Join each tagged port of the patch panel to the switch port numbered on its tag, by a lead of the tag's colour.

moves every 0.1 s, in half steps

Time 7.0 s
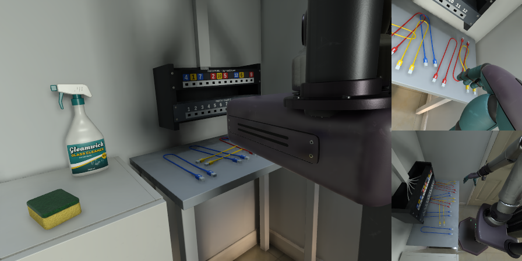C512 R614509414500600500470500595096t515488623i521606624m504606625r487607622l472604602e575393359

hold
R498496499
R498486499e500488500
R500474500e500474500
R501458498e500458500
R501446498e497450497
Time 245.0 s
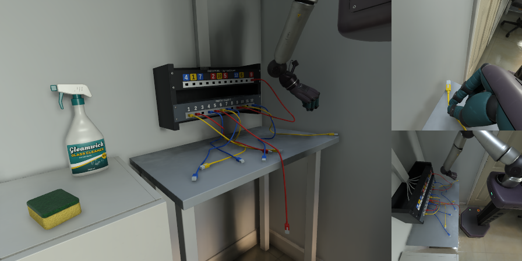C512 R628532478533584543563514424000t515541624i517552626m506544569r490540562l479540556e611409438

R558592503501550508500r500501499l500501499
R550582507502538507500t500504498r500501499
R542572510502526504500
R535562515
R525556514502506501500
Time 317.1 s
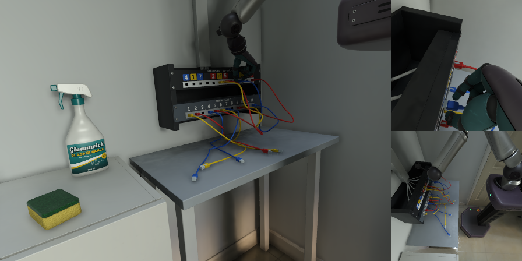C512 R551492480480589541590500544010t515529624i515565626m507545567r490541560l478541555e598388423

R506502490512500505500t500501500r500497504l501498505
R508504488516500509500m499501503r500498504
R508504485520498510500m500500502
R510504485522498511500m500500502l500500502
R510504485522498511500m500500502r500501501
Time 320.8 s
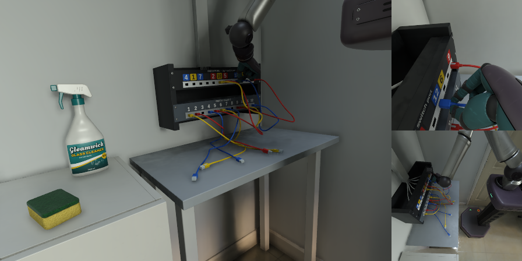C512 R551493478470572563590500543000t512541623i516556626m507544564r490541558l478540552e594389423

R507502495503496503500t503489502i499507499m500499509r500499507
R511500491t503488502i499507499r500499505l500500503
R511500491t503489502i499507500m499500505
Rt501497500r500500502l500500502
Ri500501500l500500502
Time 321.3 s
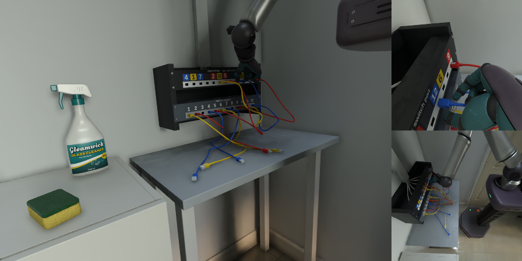C512 R552494477468571563589500545010t516528625i515564625m506543573r490540565l478539557e596388423

Ri500499500
Rt499501500l501500502
R503496497
R509480487
R517464472500498500500
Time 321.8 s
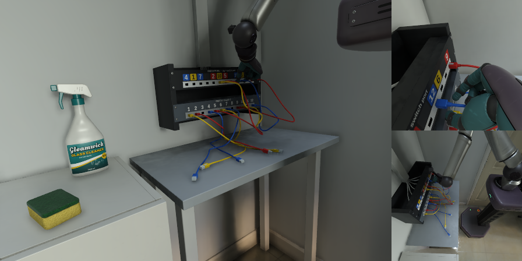C512 R553493477468571563589500545008t515530624i515564625m506543574r490540566l479539559e596388423

R521458452497484497500
R521464433494468498500
R515484423491452495500
R508506419488440492500t500498500i500502500
R498526418488430489500e543478482
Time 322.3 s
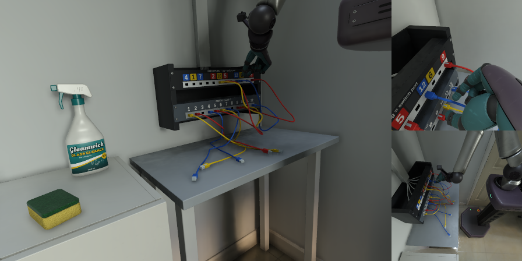C512 R555488464457574552577500564009t515530624i515564625m506543574r490540566l479539559e603377415

R492536418488424487500e544492496
R489544418489422485500
R486548419490418484500
R485554420492416485500
R482556420493414483500
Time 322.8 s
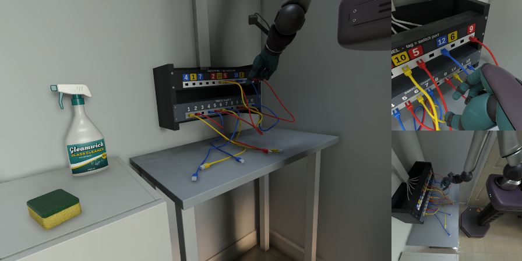C512 R552497447446582519533500594011t515528624i516565625m506544574r490540566l479539559e611377416

R480558423496414483500
R477560426499414483500
R476562431502414483500
R473562434505414483500e519552538
R471564440505414483500
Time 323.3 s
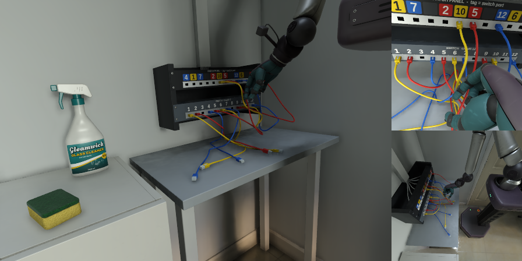C512 R548508433453588490480501598011t515528624i516565625m506544574r490540566l479539559e616386423

R468564443506414484500
R469566451508414485500
R469566457509416489500
R470566468511416491500
R469564478509418492500
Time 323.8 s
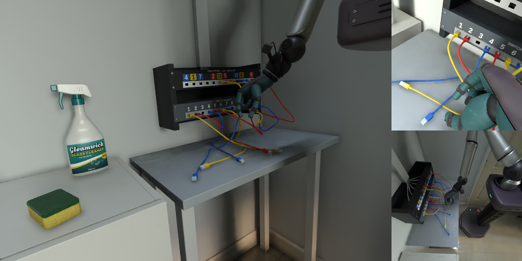C512 R542523421477593472425501566011t515528624i516565625m506544574r490540566l479539559e617398431

R470562489510422495500
R472562499508426497500
R473560506508430497500
R478560510507436498500
R482564508507448498500
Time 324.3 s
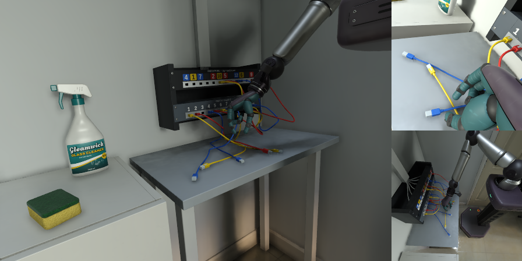C512 R537536420496595470402502519011t515528624i516565625m506544574r490540566l479539559e629425438

R487566502506460500500
R491564495
R495556490502488501500
R499538492
hold
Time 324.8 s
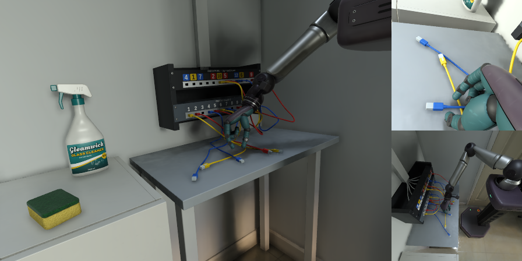C512 R535548420501596471400501501011t515528624i516565625m506544574r490540566l479539559e631444438

hold
hold
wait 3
R500498497
R498498496
hold
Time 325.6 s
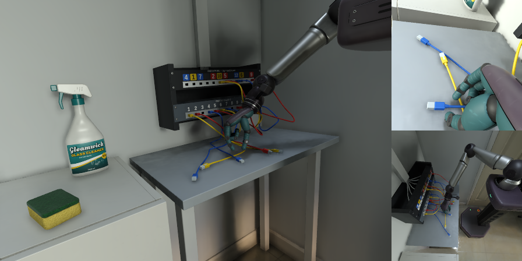C512 R535549420501596472400501501011t515528624i516565625m506544574r490540566l479539559e631445438

hold
hold
R499510486500502500500t500498500i499502500
R498522475500504500500
R498532469
R498534475i500501500
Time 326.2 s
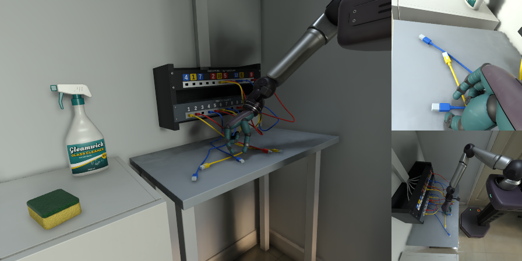C512 R535551418501596471400501503013t515527624i515566625m506544574r490540566l479539559e628445439

R500530484500502500500
R499526492
R501520496
R501514498
R501508498
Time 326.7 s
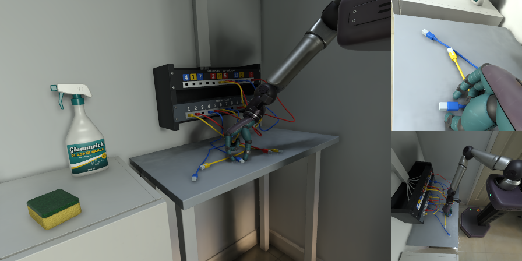C512 R534557415500596471400501504014t515526624i515567625m506544574r490540566l479539559e626448439

R501506498
Rt500505500i500496500
hold
hold
Rt500506500i500496500
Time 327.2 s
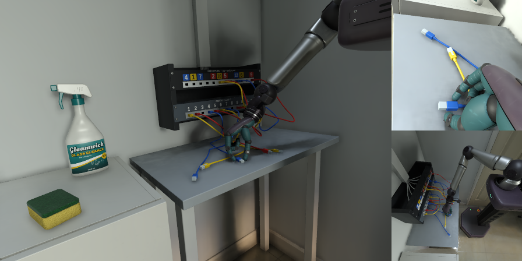C512 R534557416501596471400502504011t516527625i516563625m506543574r490540566l479539559e626448439

Rt499506499i500496500
Rt499507499i500496500
Rt499508499i500495500
hold
Rt499503499i500498499
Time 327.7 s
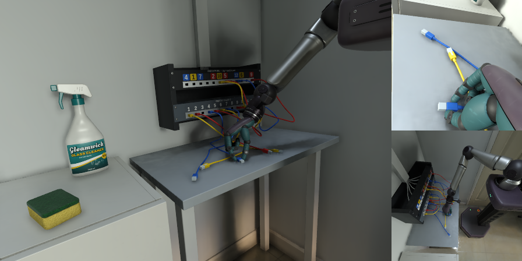C512 R534557416500596471400501504005t516531625i516559626m506543574r490540566l479539559e626448439

Rt500510497i502491497m500500498r500500498l500500499
Rt501517494i503484494m501500497r500500497l500500497
Rt501520493i503483493
Rm500500497r500500497
R500498497m500500497r500500497l501501498
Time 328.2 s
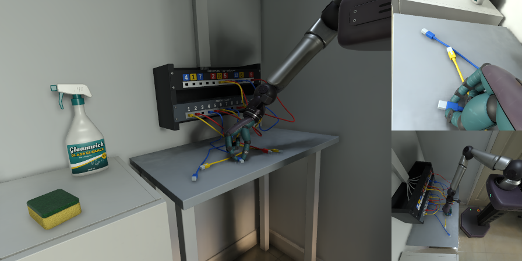C512 R534557416501596471400502504002t517533624i516557625m506544570r490540562l479539556e626448439

R501492498i503484494m500500497l501501498
R501484498m500500497r500500497l501501498
R500476500t500516495i502487495m500500497l500500498
R502474501t499510498i500491497m500500497r500501497l500500498
R502476501t500507498i500493497m500500497l500500498
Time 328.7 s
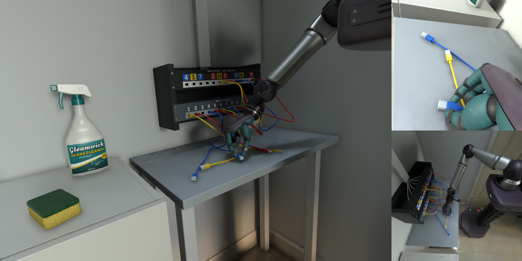C512 R534554416500596471400501504002t516533624i516557625m506544566r490541559l479540553e626445439

Rt500508498i501493498m500500497r499501498l500501498
Rm500501498r499501498
Rm500501498
hold
hold
R501474498t501512496i502489495r500501500
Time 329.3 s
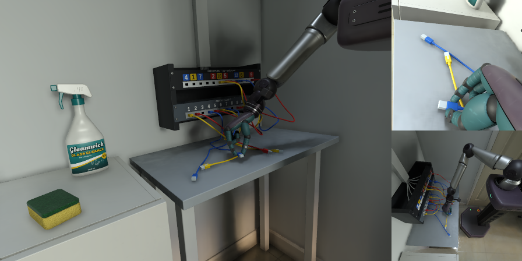C512 R534552416500596471400501504003t516533624i516558625m507545563r490542556l478541551e627444439

R498448499500502500500t501513496i502488495
R496422502500516500500t501514495i502487495
R490414502500532500500t501514496
R488418505499548502500r500501499
R483428507499558502500l500501499
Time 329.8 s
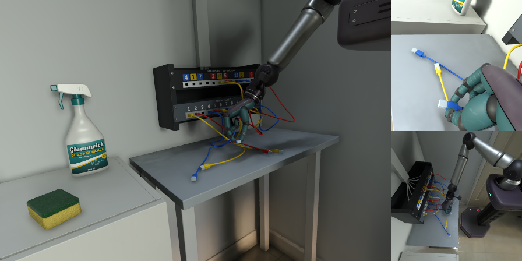C512 R533539416496596471402501517002t516534624i516558625m507545562r490543556l479541551e619424439

R481436510500564503500
R481442513500568503500t501515495i502485494
R481444513502570501500t501518494i503482493
R482446514502570501500t502521492i504479491
R481448513503572500500t502524491i504476490
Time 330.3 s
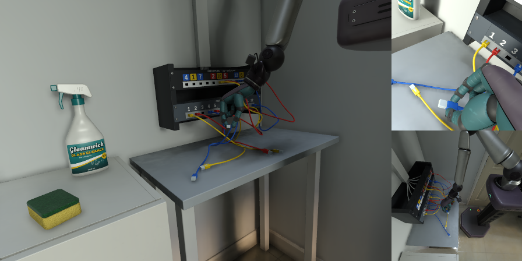C512 R529528418484595474417501556002t516534624i516558625m507545562r490543556l478542550e593398429

R481450513503572500500t502526489i505474488
R482450511503572500500t503529487i506472486
R481450510502572501500
R481452510502574501500
R478452510502574501500
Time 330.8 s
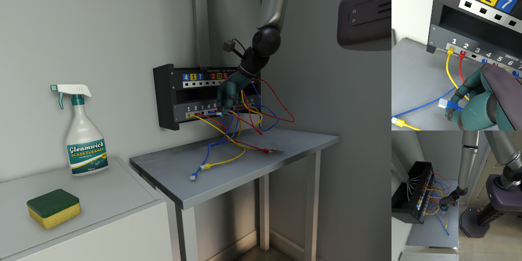C512 R524517422472595488458499591001t517535624i516557625m507545562r490543556l478542550e576385413

R478454507503574500500e435460413
R478454507503574500500
R475454507502574501500
R475454507502572501500
R475456507500572500500
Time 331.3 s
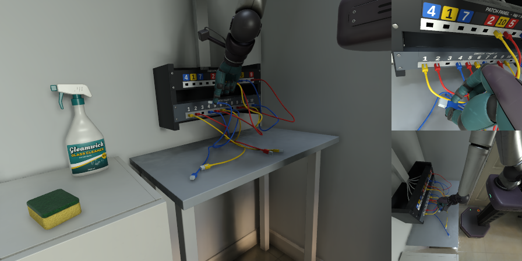C512 R518508425469595506508497600001t517535624i516557625m507545562r490543556l478542550e565378397

R475456507500572500500
R475458507500572500500t501525489i505474487
R474458509500572500500t501524491i505476489
R475460510500570500500t500515495i503483494
R477462511498568499500t500514495i503485494
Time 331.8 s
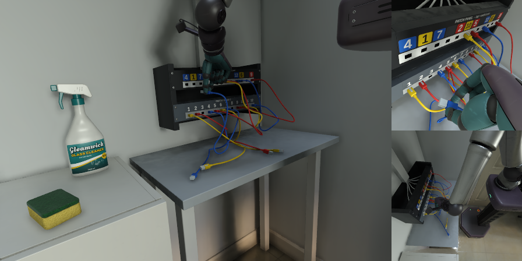C512 R513499428475595521555496583002t517534624i516557625m507545562r490543556l478542550e560379392

R477464511498566499500
R477466511501562498500t499513496i502486495
R477470514501558498500
R475472516501552498500
R476476519500548500500t500514496
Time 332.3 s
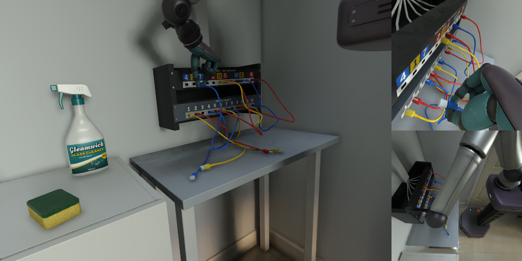C512 R508493431487595529585495553002t516533624i516557625m507545562r490543556l478542550e555384394

R475480523500542500500
R472490532500534500500
R471500539501524498500
R474508541501514498500
R477510538
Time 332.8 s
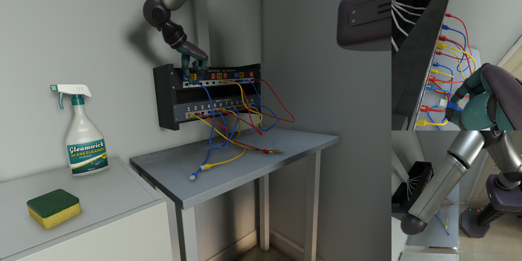C512 R502491437495595531594494533002t516534625i516557625m507545562r490543556l478542550e549393396

R486508528
hold
hold
hold
hold
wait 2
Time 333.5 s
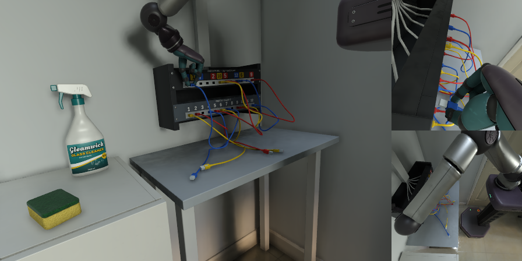C512 R500493441495595532595494532002t516534625i516557625m507545562r490543556l478542550e548396398

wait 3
R503516503502494504500
R502532507502488507500
R497538516503486508500
R493532520502486507500
R493518517
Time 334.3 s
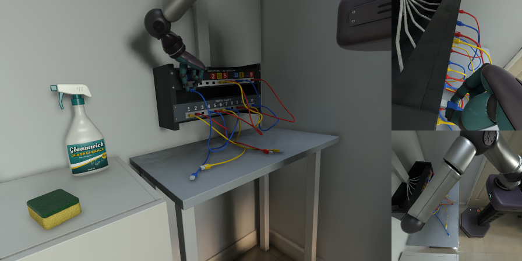C512 R499498443490594533593497538002t516534625i516557625m507545562r490543556l478542550e548397399

R496508510502494504500
R500500506507498504500t502514495i503484494
R502496501514498505500t503517494i504481492
R503494500523498507500t504520492i504479490
R503492500527498508500t504523491i503476488
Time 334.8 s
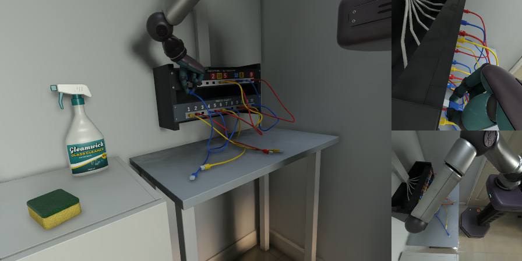C512 R498499444487592536592497540001t515535624i519557626m507545562r490543556l478542550e547397397

R501490498530498511500t505525489i502473486
R501490498530498511500t507528488i504471485
R502490501529498509500
R502490501525498508500i505472485
R502490501
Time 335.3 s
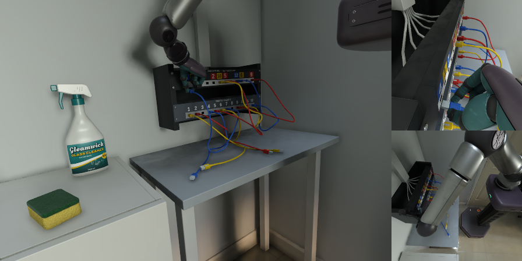C512 R498498444480582554591495541001t513535624i516557625m507545562r490543556l478542550e545396392

R502490501
R508492494
R515490483
R515484483t509528488
R513478485500498503500t507526489i505475488
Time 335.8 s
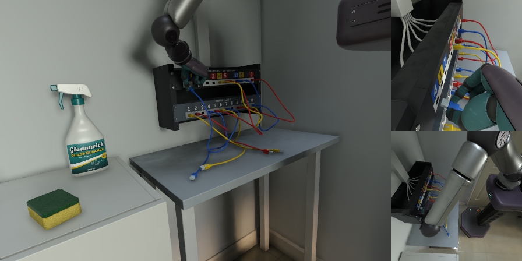C512 R500497443479580557591495541001t516534624i516556625m507545562r490543556l478542550e545394391

R507470492t504518493i502483493
R505470497500498503500t501513496i502488496
R503476500
Rt499512496i502487495
hold
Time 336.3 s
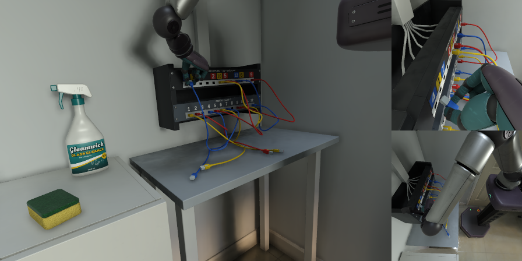C512 R500492442477579557591496542002t519534624i516557625m507545562r490543556l478542550e547390390

hold
hold
R503504500494494498500
R503508503487488494500
R500516506481480488500
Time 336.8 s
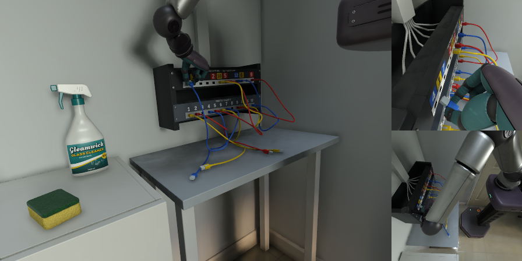C512 R500493442477581554590496544002t518534624i516557625m507545562r490543556l478542550e548390391

R501518508478476486500
R499520507478476483500
R499520507478476483500
R500520506480478483500
R499518507482478484500t499513496
